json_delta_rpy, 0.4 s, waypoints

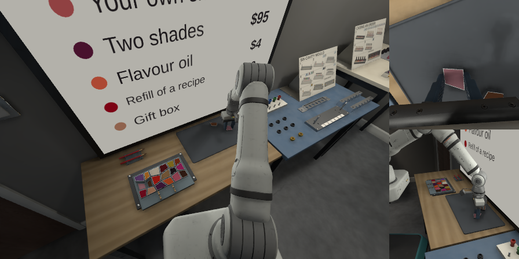R 651 -188 23, 0 0 -100, -7 100 0, 35. Base. Camera 1 137 774, 66 -11 -74, -17 -99 0

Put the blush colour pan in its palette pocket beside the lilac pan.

{"arm": {"position": {"x": -5.6, "y": 10.7, "z": 26.8}, "rotation": {"roll": 0.0, "pitch": 0.0, "yaw": 0.2}, "grip": 0.01}}
